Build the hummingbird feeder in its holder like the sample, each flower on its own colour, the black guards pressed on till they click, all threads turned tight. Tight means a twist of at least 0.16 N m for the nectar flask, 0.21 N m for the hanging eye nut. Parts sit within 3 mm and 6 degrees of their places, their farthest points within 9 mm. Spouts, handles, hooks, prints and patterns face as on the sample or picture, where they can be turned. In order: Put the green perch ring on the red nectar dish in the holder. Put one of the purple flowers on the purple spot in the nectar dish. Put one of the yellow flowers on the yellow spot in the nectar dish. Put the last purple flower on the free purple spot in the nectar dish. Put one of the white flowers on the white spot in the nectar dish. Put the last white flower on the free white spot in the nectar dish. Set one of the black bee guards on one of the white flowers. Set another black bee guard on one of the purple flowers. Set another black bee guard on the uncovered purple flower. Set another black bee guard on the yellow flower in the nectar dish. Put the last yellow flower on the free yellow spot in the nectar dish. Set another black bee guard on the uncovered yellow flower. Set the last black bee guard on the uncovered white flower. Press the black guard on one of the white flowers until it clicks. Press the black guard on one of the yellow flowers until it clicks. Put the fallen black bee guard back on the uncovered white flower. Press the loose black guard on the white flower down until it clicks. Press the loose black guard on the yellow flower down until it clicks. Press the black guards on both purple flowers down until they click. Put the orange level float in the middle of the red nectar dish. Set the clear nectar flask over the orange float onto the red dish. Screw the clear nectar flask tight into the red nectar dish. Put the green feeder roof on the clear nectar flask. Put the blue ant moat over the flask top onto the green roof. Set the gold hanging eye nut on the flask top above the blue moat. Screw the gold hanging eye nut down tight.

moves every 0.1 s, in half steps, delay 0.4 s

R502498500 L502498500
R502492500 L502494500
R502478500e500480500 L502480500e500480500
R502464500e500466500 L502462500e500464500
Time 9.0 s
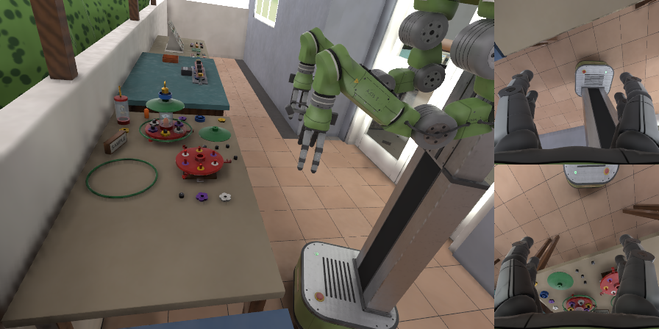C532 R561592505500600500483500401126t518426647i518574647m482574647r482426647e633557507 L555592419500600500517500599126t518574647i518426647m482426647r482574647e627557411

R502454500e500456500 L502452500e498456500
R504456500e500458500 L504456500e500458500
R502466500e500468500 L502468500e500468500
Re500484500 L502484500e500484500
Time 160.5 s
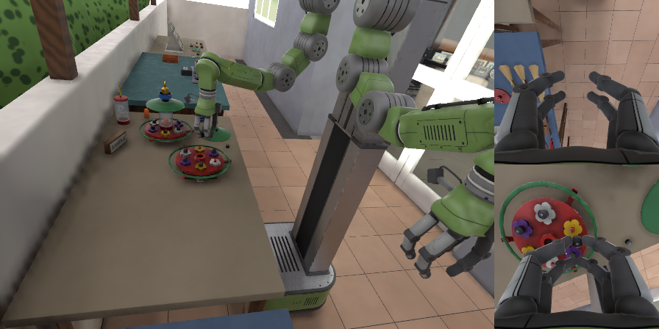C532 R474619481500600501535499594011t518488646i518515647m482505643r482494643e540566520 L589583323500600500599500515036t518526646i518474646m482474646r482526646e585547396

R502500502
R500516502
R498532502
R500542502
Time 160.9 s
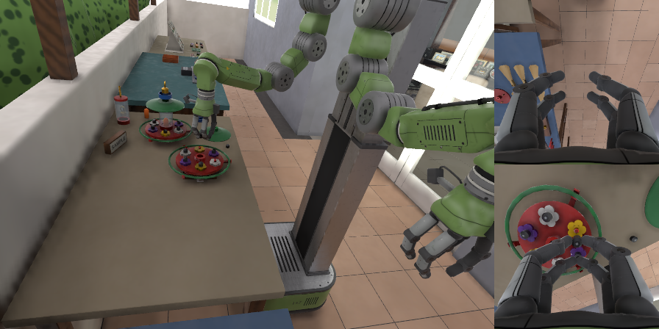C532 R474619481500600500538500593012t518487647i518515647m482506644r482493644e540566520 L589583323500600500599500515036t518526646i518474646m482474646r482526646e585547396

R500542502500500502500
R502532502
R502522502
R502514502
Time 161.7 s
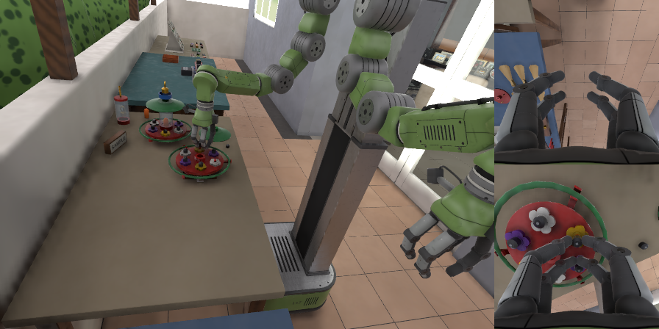C532 R474630480500600500538500593012t518487647i518515647m482506644r482493644e540568520 L589583323500600500599500515036t518526646i518474646m482474646r482526646e585547396

Ri499490496
Rt500505498i499493497m500499499r500501499
R502500502t500502500i500498500m500499500r500501500
Rt500499500i500501500m500501500r500499500
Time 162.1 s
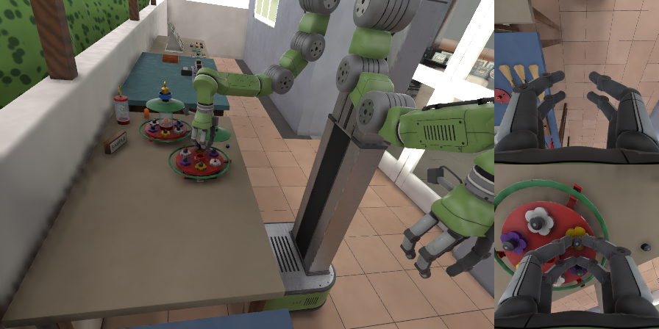C532 R474631480500600500538500593012t518487647i518515647m482506644r482493644e540569520 L589583323500600500599500515036t518526646i518474646m482474646r482526646e585547396

R502502502t500499500i500501500
R502500502t500498500i500502500m500502500r500498500
R502492502t500497500i500502500m500503500r500497500
R502480502t500494500i500505500m500508501r500493501
R500470502t500494499i500505499m500511501r500490501
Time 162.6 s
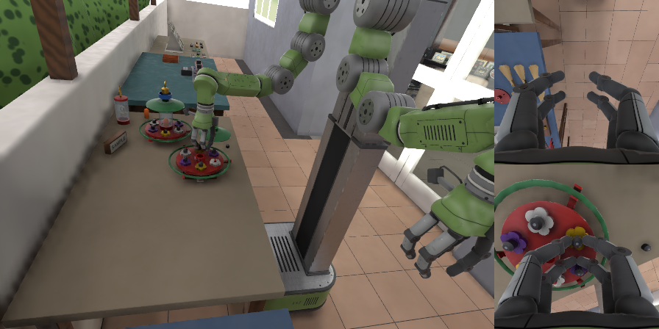C532 R474632480500600500538500593014t518486647i518516647m482507644r482492644e540569520 L589583323500600500599500515036t518526646i518474646m482474646r482526646e585547396

R504462504i500503500m500510502r500491502
R514452520500502500500r500493501
R528442535m500504501r500496501
R544440557500504500500
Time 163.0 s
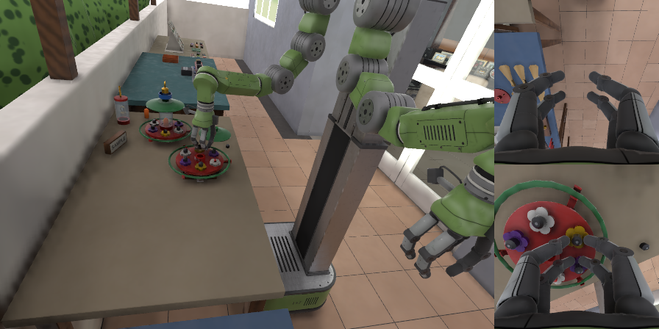C532 R474629480500600500538500593022t518481647i518520647m482512645r482488645e540568521 L589583323500600500599500515036t518526646i518474646m482474646r482526646e585547396

R555444570500506498500
R565464583500506498500
R569490588500506498500
R565526583502506498500
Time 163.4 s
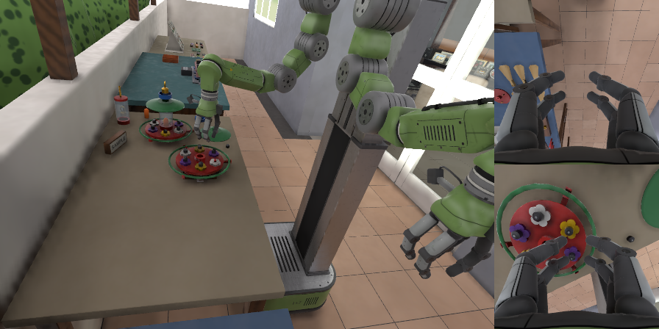C532 R477619485499600500539501592027t518479646i518522647m482520646r482479646e543568523 L589583323500600500599500515036t518526646i518474646m482474646r482526646e585547396

R557556570502506498500
R544578557502506498500
R532586544500506500500
R523576531500506500500
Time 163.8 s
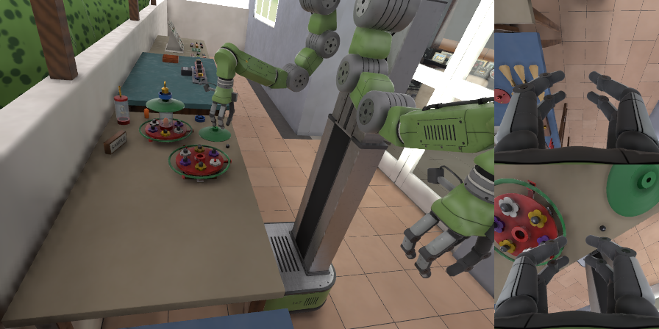C532 R490613501499600499543501590027t518479646i518522647m482521646r482479646e557568532 L589583323500600500599500515036t518526646i518474646m482474646r482526646e585547396

R518564524500506500500
R512544517
R509530511500504502500
R505514507
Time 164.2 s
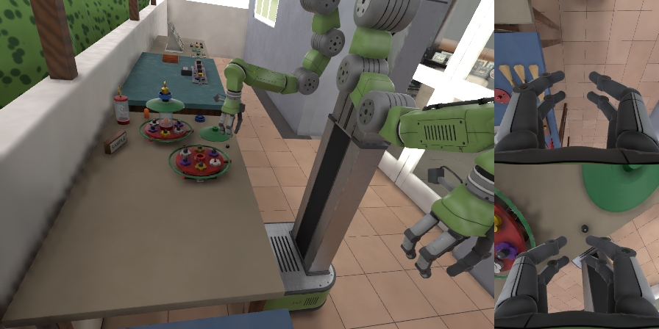C532 R498629512500600499547501588027t518478646i518522647m482521646r482479646e570571537 L589583323500600500599500515036t518526646i518474646m482474646r482526646e585547395

hold
hold
hold
R502512502502500498500
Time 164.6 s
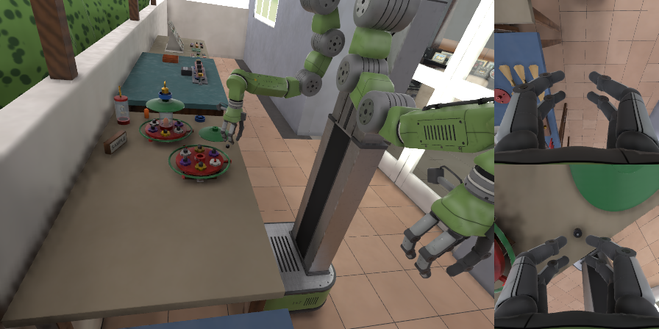C532 R501638514500600500549501587027t518478646i518522647m482521646r482479646e574572538 L589583323500600500599500515036t518526646i518474646m482474646r482526646e585547395

R502526502
R502534502
R502534502
R502528502
R502520502
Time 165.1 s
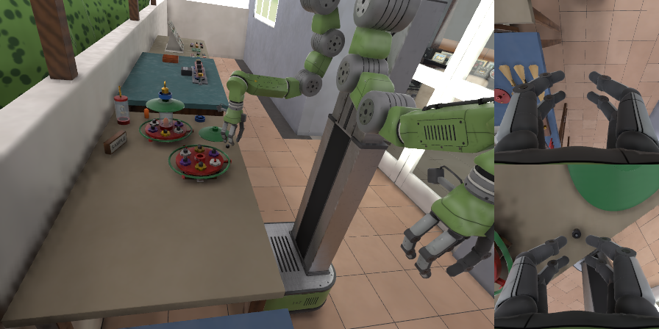C532 R501640515500600501550499587027t518478646i518522647m482521646r482479646e574573538 L589583323500600500599500515036t518526646i518474646m482474646r482526646e585547395

hold
hold
hold
R500502502t500505500i500494499m500495500r500505500
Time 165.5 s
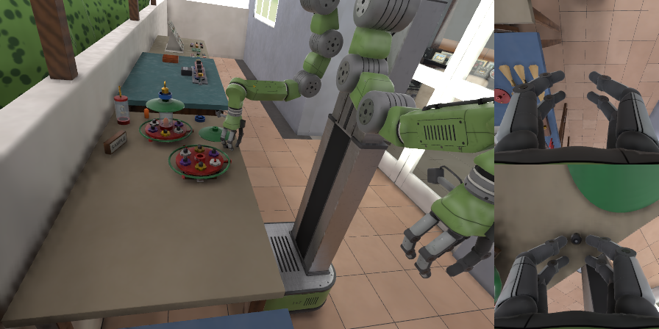C532 R501646515500600501550499587027t518478646i518522647m482521646r482479646e573574538 L589583323500600500599500515036t518526646i518474646m482474646r482526646e585547395

Rt500510500m500490500r500510500
Rt500507500i500494500m500495500r500505500
Rt500505500i500495500m500495500r500505500
Rt500501500i500499500m500499500r500501500
Rt500505498i500492497m500492497r500508497
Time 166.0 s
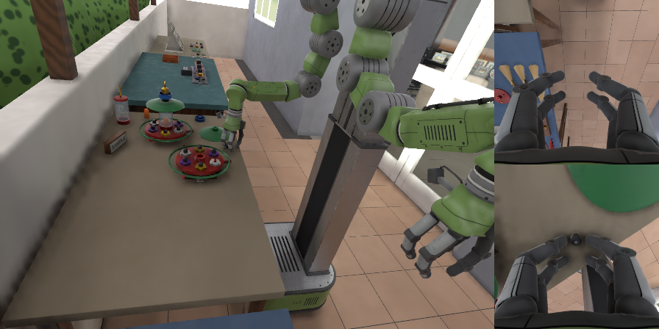C532 R501647515500600501550499587025t518479646i518521647m482521646r482480646e574574538 L589583323500600500599500515036t518526646i518474646m482474646r482526646e585547395

Rt500510495i500486494m500486494r500514494
Rt500513494i500482492m500484492r500516492
Rt500512495m500489495r500511495
Ri500482493m500490496r500510496
R502490502t500512495m500490496
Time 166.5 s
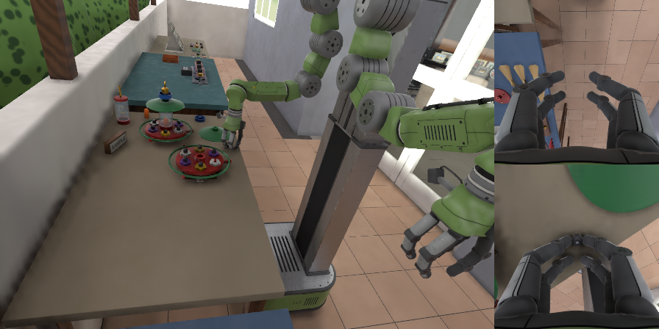C532 R501647515500600501550499587014t518486647i518516647m482512646r482488646e574574538 L589583323500600500599500515036t518526646i518474646m482474646r482526646e585547395

R502480502
R500470502
R500464498
R498454486500498500500
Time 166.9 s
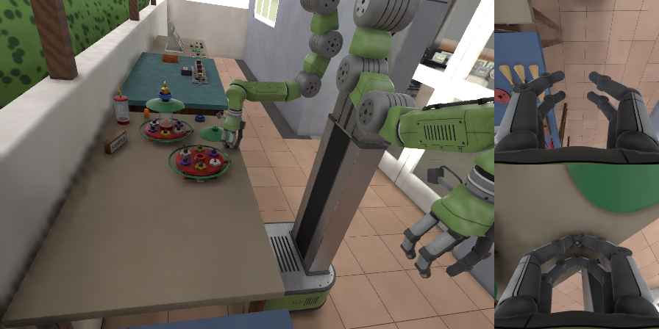C532 R501647515500600501550499587012t518488646i518515646m482506643r482494643e574574538 L589583323500600500599500515036t518526646i518474646m482474646r482526646e585547395

R495444471
R492432459500496498500
R491422449500494498500
R489424436498494500500
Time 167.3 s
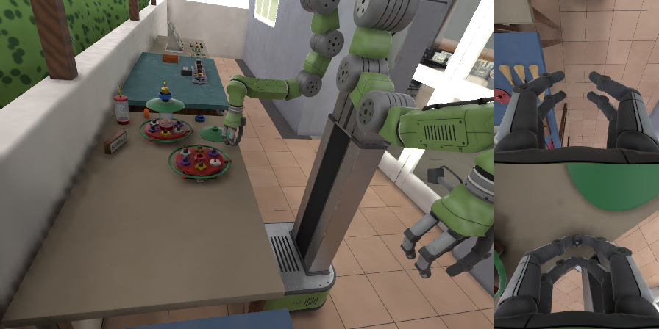C532 R501642515500600501550500587011t518488646i518515646m482506644r482494644e574573538 L589583323500600500599500515036t518526646i518474646m482474646r482526646e585547395

R488436424498496500500
R485462414500496498500
R484482406500494498500
R482496402498494500500
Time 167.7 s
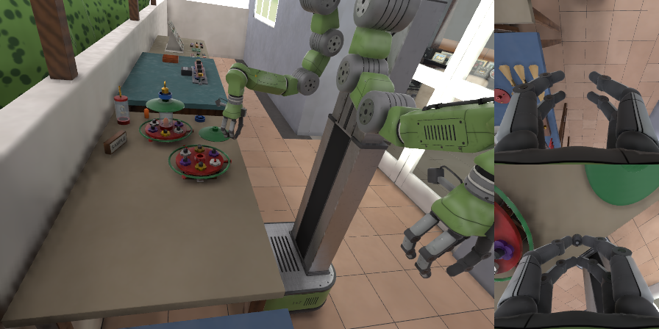C532 R500628507500600501547499588011t518488646i518515646m482506644r482494644e570571537 L589583323500600500599500515036t518526646i518474646m482474646r482526646e585547395

R482500402498496500500
R484500408498496500500
R487498418498494500500
R489498432498494502500
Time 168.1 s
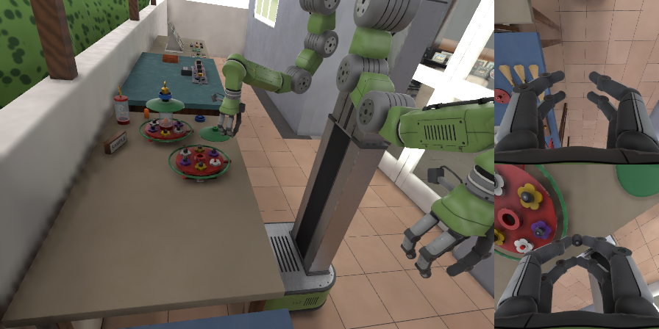C532 R497619489500600501544499590011t518488646i518515646m482506644r482494644e559570531 L589583323500600500599500515036t518526646i518474646m482474646r482526646e585547395

R492500447498496502500
R496500463498496500500
R497498475
hold
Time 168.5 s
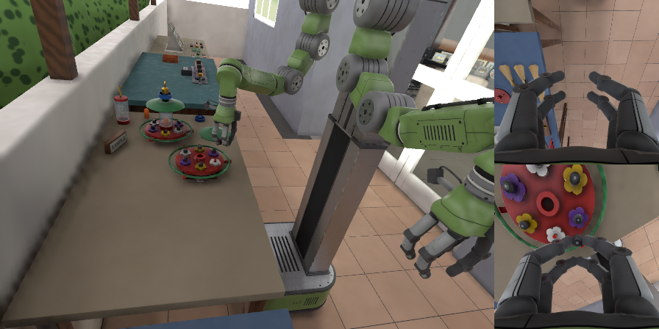C532 R493619470501600501541498591011t518488646i518515646m482506644r482494644e549568521 L589583323500600500599500515036t518526646i518474646m482474646r482526646e585547396

R500500498
R502500502
hold
R502500502
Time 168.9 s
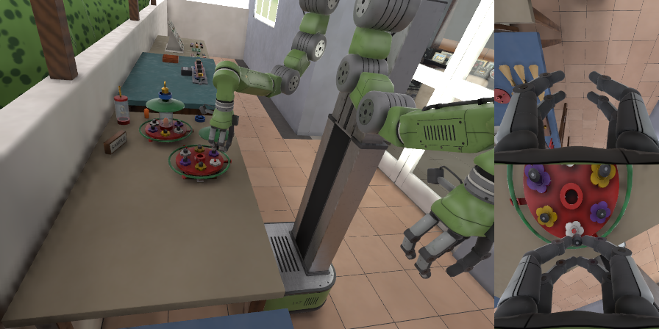C532 R491619460501600501538499593011t518488646i518515646m482506644r482494644e545567515 L589583323500600500599500515036t518526646i518474646m482474646r482526646e585547396

R502516502
R502532500498500502500
R502542500
R502542500
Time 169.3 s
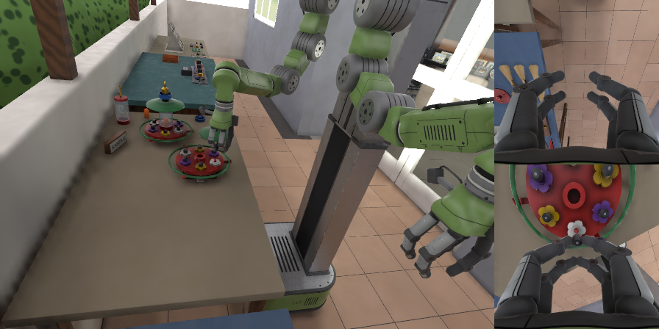C532 R491619460501600501538499593011t518488646i518515646m482506644r482494644e544567514 L589583323500600500599500515036t518526646i518474646m482474646r482526646e585547396

R502532502
R502522502
R502514502
R502512502
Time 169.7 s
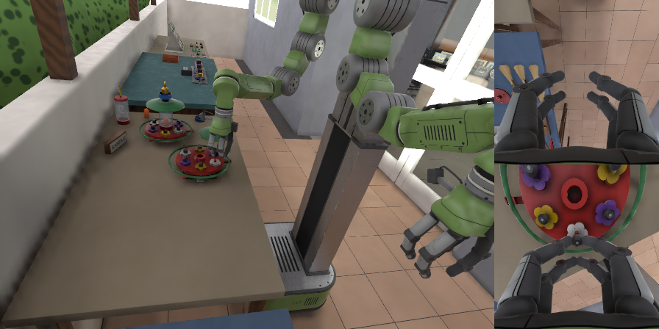C532 R491627460500600500538500593011t518488646i518515646m482506644r482494644e545569515 L589583323500600500599500515036t518526646i518474646m482474646r482526646e585547396

R502506502
R502502502
hold
hold
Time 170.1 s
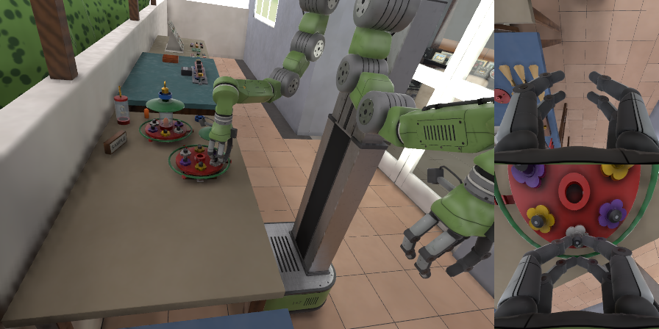C532 R491631460500600500538500593011t518488646i518515646m482506644r482494644e545569515 L589583323500600500599500515036t518526646i518474646m482474646r482526646e585547396

R502500502t500509497i500486495m500492497r500508497 L479498512500508500500t500498500i500502500m500502500r500498500
Rt500503499i500495499m500497499r500503499e500502500 L453498521500518500500t500495500i500505500m500505500r500495500e482492522
Rt500499500i500501500m500501500r500499500e500504500 L424498532500526502500e474484533
Rt500499500i500501500m500501500r500499500e500504500 L407498538500530502500t500495500i500505500m500505500r500495500e470480539
R502492502t500498500i500502500m500502500r500498500e500504500 L397498543500532502500t500495500i500505500m500505500r500495500e468480539
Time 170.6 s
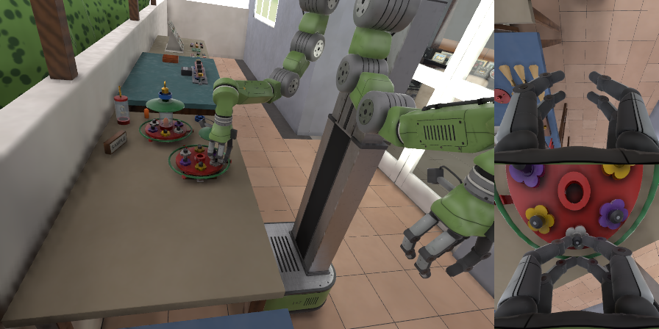C532 R491632460500600500538500593011t518488646i518515646m482506644r482494644e545569515 L589583323500600500599500515036t518526646i518474646m482474646r482526646e585547396

R502482502t500498500i500502500m500502500r500498500e500504498 L393498545500532502500t500495500i500505500m500505500r500495500e468482535
R502470502t500494499i500505499m500508500r500492500 L393498545500532502500t500495500i500505500m500505500r500495500
R500462504t500495500i500504500m500510501r500490501 L395498543502532502500t500495500i500505500m500505500r500495500
R485448508t500496500i500502500m500510502r500490502 L393498543502532502500t500495500i500505500m500505500r500495500
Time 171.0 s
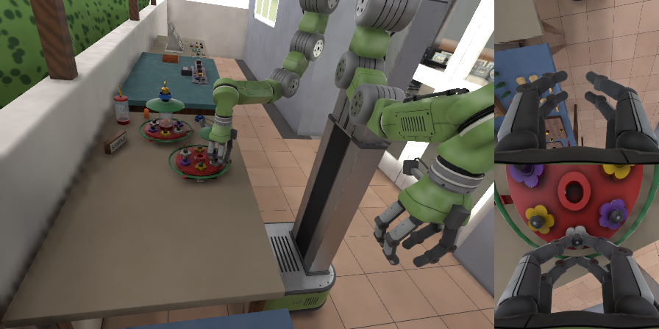C532 R491632460500600500538500593015t518486647i518517647m482508644r482493644e545570515 L572583330500600500600500495024t518520646i518479646m482479646r482521646e578543404

R466436514498498502500r500493502 L393500543502532502500t500495500i500505500m500505500r500495500
R443428524m500504501 L391500545500532502500t500495500i500505500m500505500r500495500
R428430531498498502500 L391498545502532502500t500496500i500505500m500505500r500495500
R412452537496498502500 L393498545502532502500t500495500i500505500m500505500r500495500
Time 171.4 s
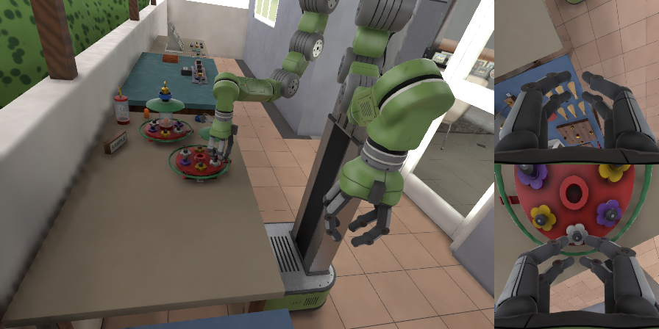C532 R491627460500600500538500593024t518481646i518521646m482514644r482487644e545570515 L553583337499600500597501476014t518514646i518484646m482484646r482516646e574542409

R403484542r500499500 L395496545502530504500t500496500i500505500m500505500r500495500
R405518542498498502500 L398498551500530504500t500499499i500502499m500502499r500498499
R418536535496498502500e454484501 L403498560500532502500t500495498i500508497m500507497r500493497e461508508
R439548528496498502500e465490504 L413498575502532502500t500496498i500507497m500506497r500494497
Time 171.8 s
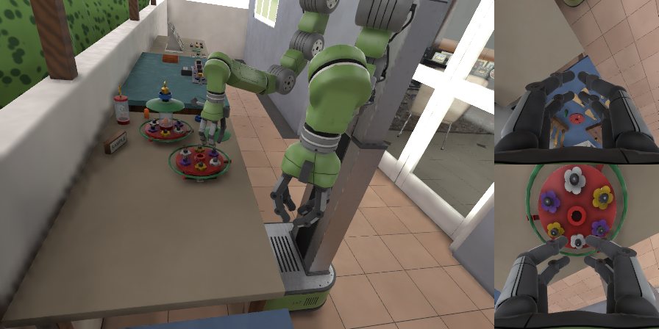C532 R481613464499600498537502593025t518479646i518521646m482520646r482480646e539566514 L530584346499600501589501454002t518508646i518490647m482490647r482510647e567542411

R458548520496498504500e475496503 L426498589502532502500i500506498
R474538513 L445498601502532502500m500505498r500495498
R485524510 L462496609502532502500
R493510505 L478498614502532502500
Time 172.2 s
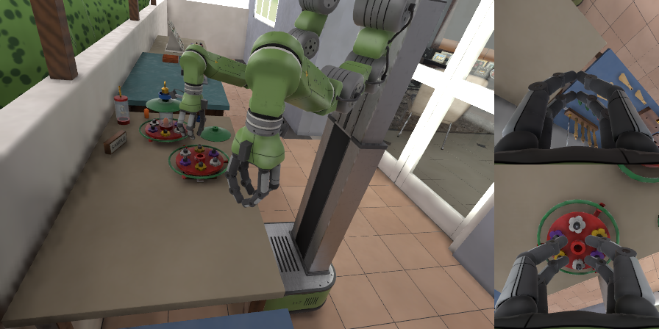C532 R462614471499600496536505593025t518479646i518521646m482520646r482479646e528562514 L508583356499600501576502435000t518506646i518493647m482493646r482507646e559541411

R502504504498500502500 L487502617502532502500
L495510618502530500500i500505498
R502500500 L497518618502532500500
L496528614504532500500t500497499
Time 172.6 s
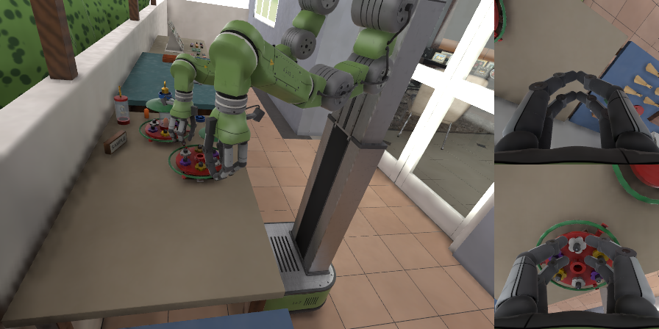C532 R454622474498600494535507594025t518479646i518521646m482520646r482479646e524561514 L496583376498600502560503420000t518506646i518493647m482494646r482506646e556542419

L496538610504532500500
L497548606504532500500
L497554604502532500500m500504498r500496498
Re498498500 L497558602502532500500e512540519
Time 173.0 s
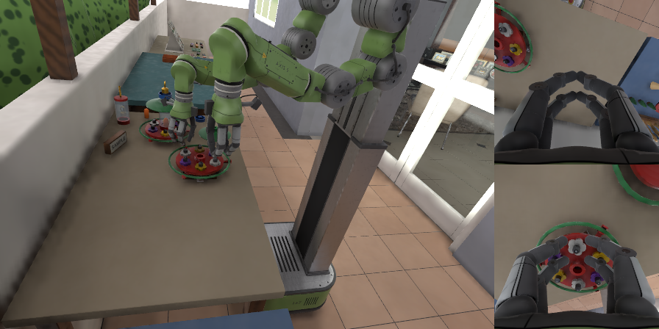C532 R454623475497600493535508594025t518479646i518521646m482520646r482479646e525562515 L494585400498600503540503409000t518506646i518493647m482494646r482506646e562544429

L497564598502532500500t500497498i500504498
L498568594504532500500
L498570592504530500500
L499568588502530500500
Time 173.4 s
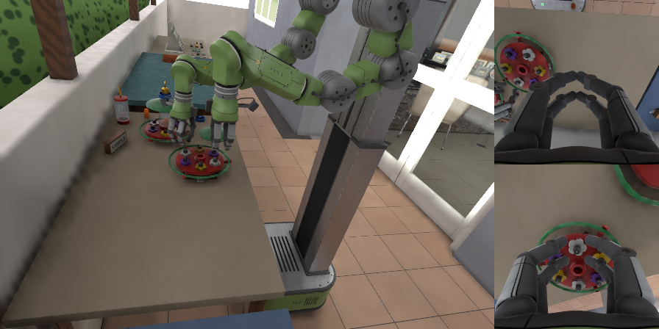C532 R454623474497600493535508594025t518479646i518521646m482520646r482479646e525562514 L492595422499600504518504402000t518506647i518493647m482494646r482506646e566550435

L497564582502532502500t500498499
L496554570502532502500
L498544558502530502500
L499530542502526500500
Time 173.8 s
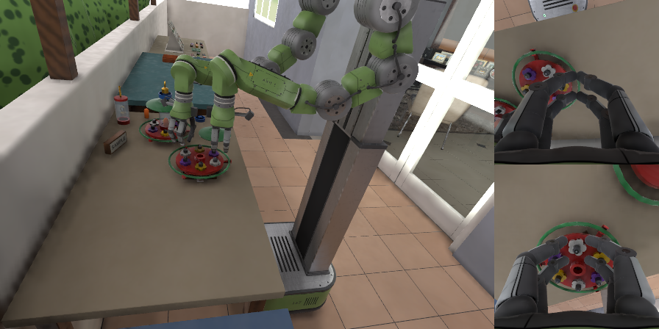C532 R454623474497600493535508594025t518479646i518521646m482520646r482479646e525562514 L492608442501600506496506400000t518506646i518493646m482494646r482506646e568557438

L501520526502518500500
L501508512502510500500
hold
Lr500497499
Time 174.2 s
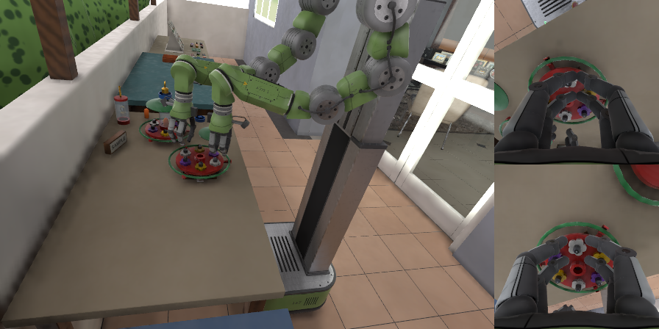C532 R454623474497600493535508594025t518479646i518521646m482520646r482479646e525562514 L491620457502600506474506404000t518506646i518493646m482494646r482506646e566561441

Lm500503499
hold
hold
L502500500
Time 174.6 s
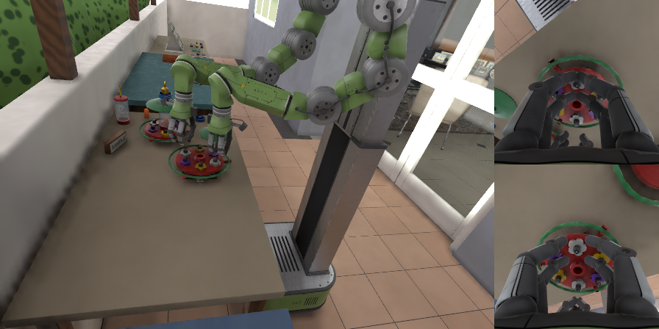C532 R454623475497600493535508594025t518479646i518521646m482520646r482479646e525562515 L491623460503600506465507406000t518506646i518493646m482494646r482506646e565562441

L502500498
hold
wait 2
R502512500502500500500t500504500i500496500m500496500r500504500 L504512500m500504498
R502522498 L506524503
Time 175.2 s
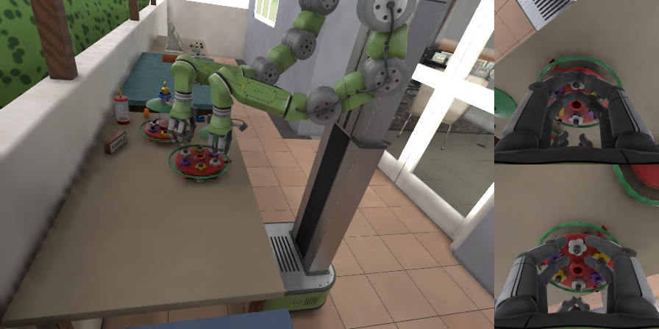C532 R454623474497600493535508594025t518479646i518521646m482520646r482479646e525562515 L491623460503600507465507406000t518506646i518493646m482493646r482507646e565562441

R502524498t500504500i500496500r500504500 L506526503
R502520500t500504500i500496500m500496500r500504500 L502518502r500496498
R502516500t500504500i500496500m500496500r500504500 L502518500
R502512500t500504500i500496500m500496500r500504500 L502518500
R502510502t500504500i500496500m500496500r500504500 L504522500m500503499
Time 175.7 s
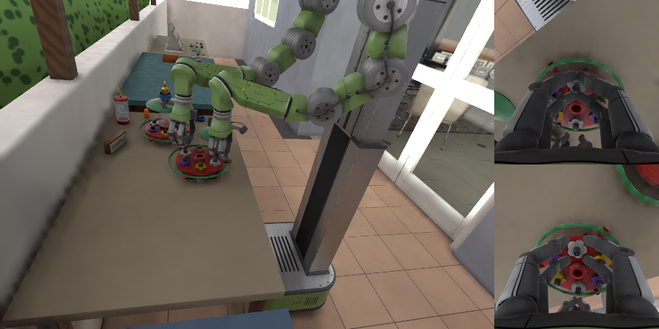C532 R454626474497600494535507594019t518483646i518518646m482518646r482482646e524562514 L491626460503600506465507406000t518506646i518493646m482494646r482507646e566563441

R502508502t500504500i500496500m500496500r500504500 L506530501500500500500r500496499
Rt500504500i500495500m500496500r500499500 L504534500i500503498
Rt500504500i500495500m500501500r500499500 L506540501
Rt500504500i500495500
